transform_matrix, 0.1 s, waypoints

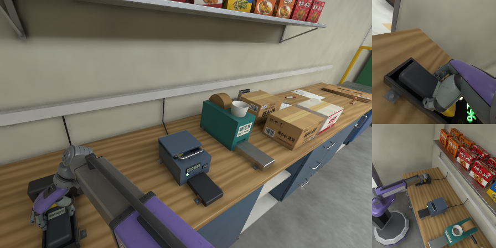R 276 632 50, -2 -3 -100, -76 65 0, 54, tips 15 12 123, 21 82 123, 4 81 123, -12 80 120, -27 78 107. Camera 57 199 632, 84 13 -52, 20 -98 8
matrix: -0.648 -0.762 -0.019 0.276 -0.761 0.648 -0.027 0.632 0.033 -0.003 -0.999 0.050; gripper: 0.054; thumb: 0.015 0.012 0.123; index: 0.021 0.082 0.123; middle: 0.004 0.081 0.123; ring: -0.012 0.080 0.120; little: -0.027 0.078 0.107

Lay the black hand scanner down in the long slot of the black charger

matrix: -0.655 -0.756 -0.021 0.276 -0.755 0.655 -0.023 0.632 0.031 0.001 -1.000 0.049; gripper: 0.041; thumb: 0.015 0.011 0.123; ring: -0.012 0.080 0.119; little: -0.027 0.077 0.108
